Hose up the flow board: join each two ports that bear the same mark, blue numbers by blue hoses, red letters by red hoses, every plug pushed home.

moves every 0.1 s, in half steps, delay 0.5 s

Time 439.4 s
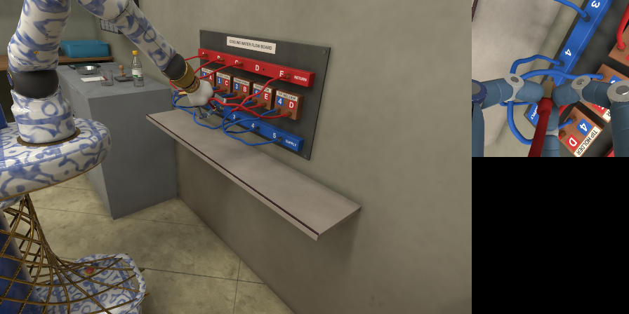C527 R488580497546566560557427536011t500484631i509505631m488507631e420490408

R535462527530520504500
R535464527532520505500
R538466527532520505500e538592499
R541468529532520505500e538590511
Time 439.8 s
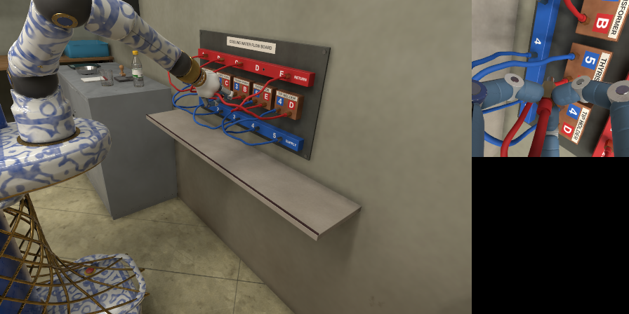C527 R497569504554551567565424506011t500484631i509505631m488506631e426507396

R543470530532520505500e537590520
R545470531530520504500e535584527
R545474531529520506500e535578539
R543478530527518505500e530570541
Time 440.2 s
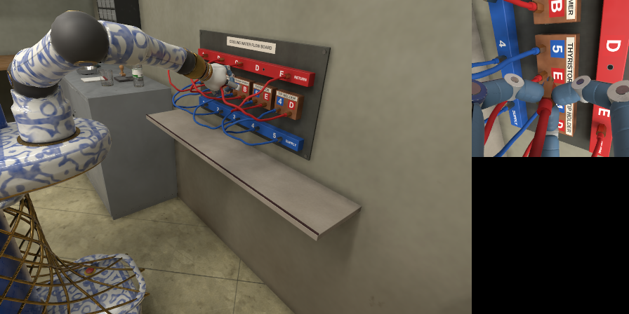C527 R505560510562538569567429478011t500484631i509505631m488506631e434525394

R533484522522514502500t500513490i489492491m514487486e523552537
R524490514516510500500e513536526
R514492508509506501500e506522513
Re503508506
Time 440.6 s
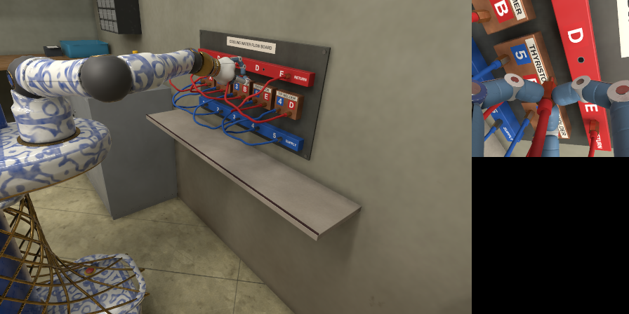C527 R515553516571525566565441453011t500484631i509505631m488506631e442542400

hold
hold
hold
R504498505502502497500
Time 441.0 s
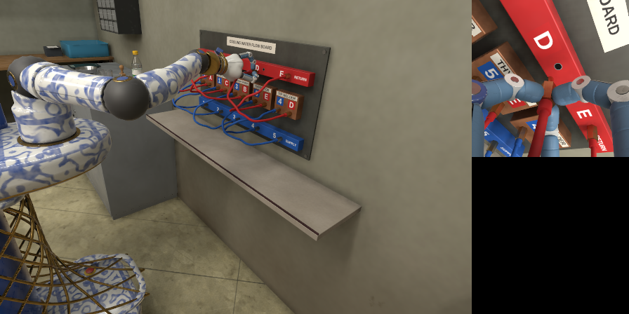C527 R522550520576518562562451438011t500484631i509505631m488506631e445550406

R509496512503504495500t500520484i481488483m521484477
R512498514503502495500t500523480i477485476m525482470
R513498513t500524479i476485475m526482469
R513498510
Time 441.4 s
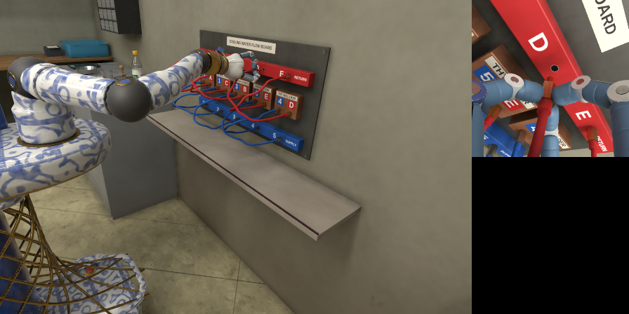C527 R523550520577518562561451438011t500484631i509505631m488506631e445550406

R509498508m526482468
R508498507
R508498507
hold
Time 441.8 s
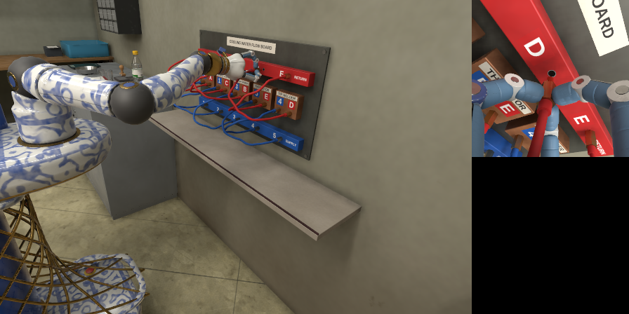C527 R525549522578514561559451436011t500484631i509505631m488506631e447553409

hold
R505500503
R509500508
R515498511
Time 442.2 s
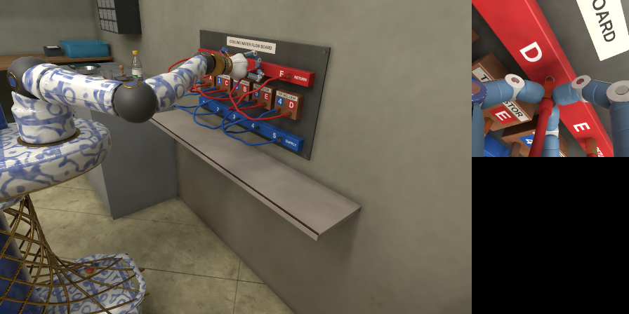C527 R527549524578514561559451436010t500485631i509505631m488507631e447552411

R518498513
R518500513
R522500518
R524500519t500522481i474485469m528485469
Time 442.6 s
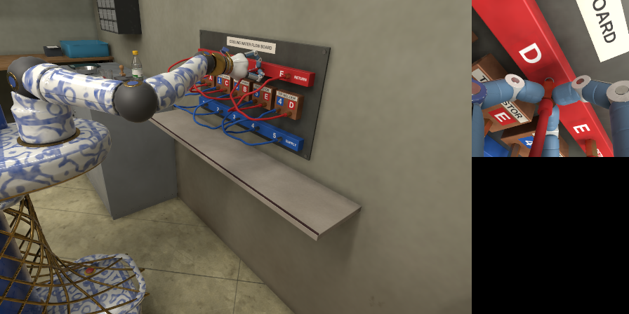C527 R527549524578514561559451436010t500485631i509505631m488507631e447552411

R521500515
R518500513
R511500509i474486472m528485471e502510508
R507500504e501506503
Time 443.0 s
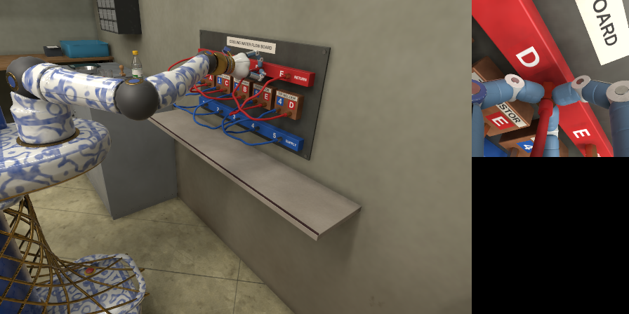C527 R529549525578514561559451436011t500485631i509505630m487506631e448551414

R500500500e500502500
R497500498e497504494
R497500498e499498497
Ri474485470m528485469
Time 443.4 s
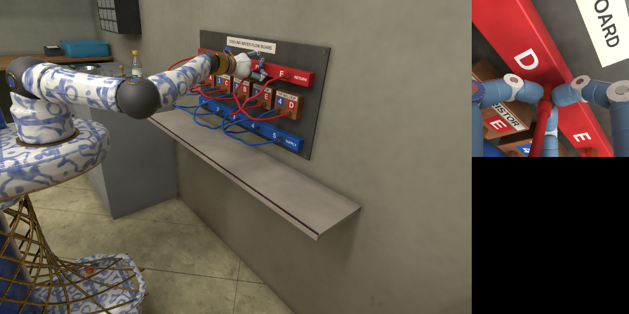C527 R529549526578514561559451436011t500484631i509505629m487506630e448551414

hold
hold
R497498498502500501500t500518487i479487478m523487478
Rt500506496i491495494m509495494
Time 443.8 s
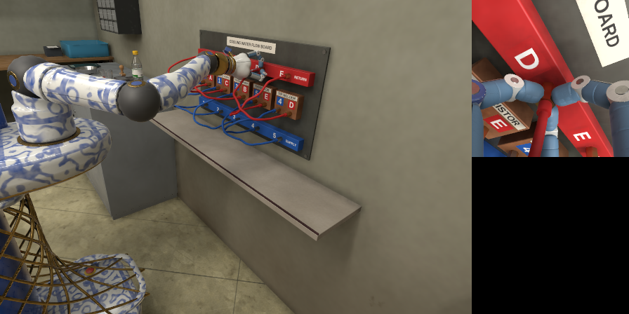C527 R529549526578514561559451436011t500484631i509505630m487506631e448553414

Rt500499500i499500500m500500501
R496496495t500499500i501501500m499500500
R489488491t500498499i502501499m499501499
R485478482t500498499i503501500m499501499
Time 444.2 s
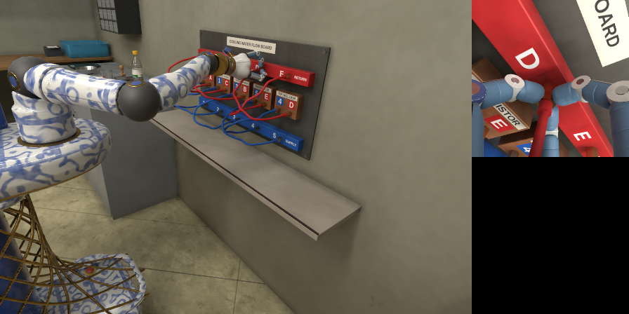C527 R529549526578513561559451435010t500485631i509505630m488506631e448553414

R486468461t500496499i507504501m496503499
R492466439t500491500i512507502m491506500e479472448
R497466422t500490501i513508501m489507501
R503466411i510506501m492505501e461460433
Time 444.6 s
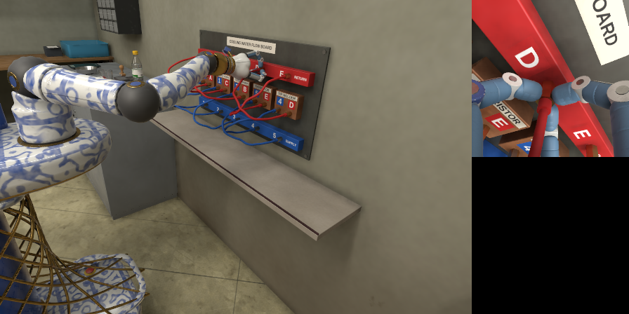C527 R528548525578514561559451435015t500481632i510506631m485507633e448552412

R505466408499500502500e457462435
R504466407
R504466407
R505466408
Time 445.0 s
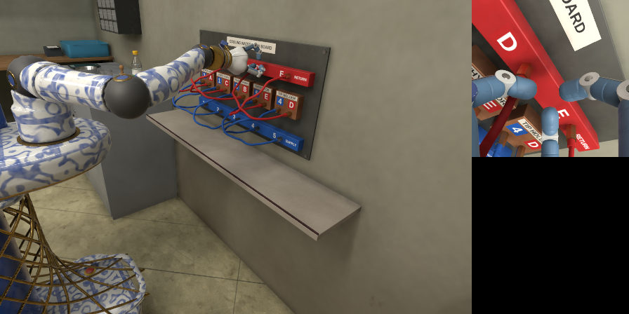C527 R526542515578513561559451435030t500475632i518510632m480511632e445548405

R505466408
R505466408e438434463
R504468414e438426475
R503472423e440412492
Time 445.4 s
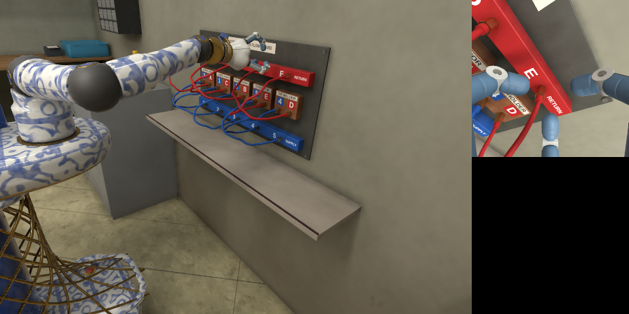C527 R527535495578514561559451435043t500470632i525515632m474515632e435539391

R502478441e451420504
R502484462e468440511
R501492482e486470508
R501498494e495490504
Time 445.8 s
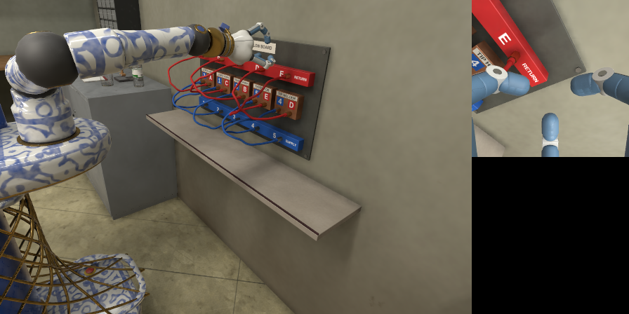C527 R528527472578514561559451436043t500470632i525515632m474515633e419521379

Re502500501
Re502500501
Re502500501
hold
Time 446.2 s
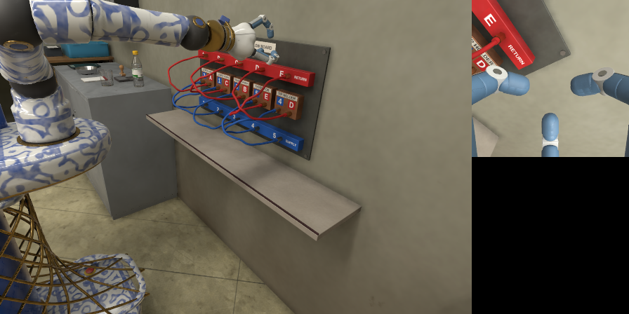C527 R528523464578514561559451436043t500470632i525515632m474515633e412510380

hold
hold
hold
hold
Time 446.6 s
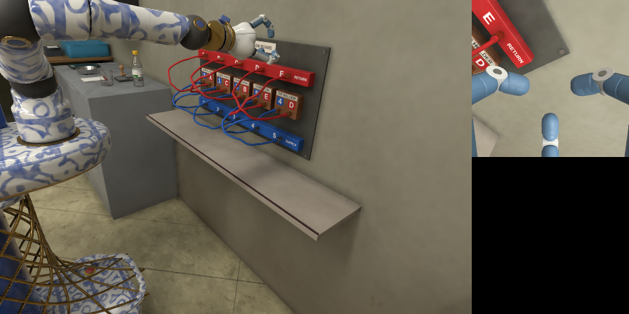C527 R528523463578514561559451436043t500470632i525515632m474515633e411508381

hold
hold
hold
hold
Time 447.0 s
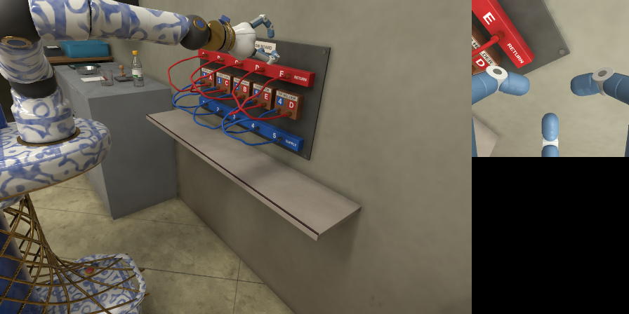C527 R528523463578514561559451436043t500470632i525515632m474515633e411508381

hold
hold
hold
hold
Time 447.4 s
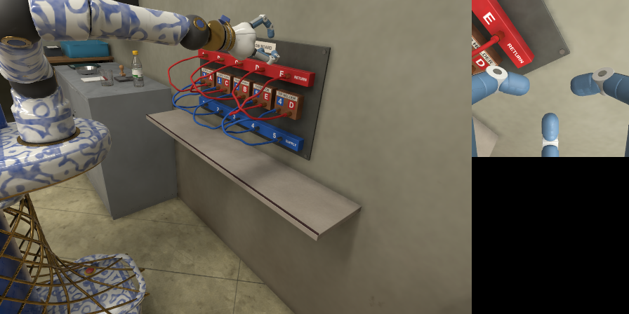C527 R528523463578514561559451436043t500470632i525515632m474515633e411508381

done
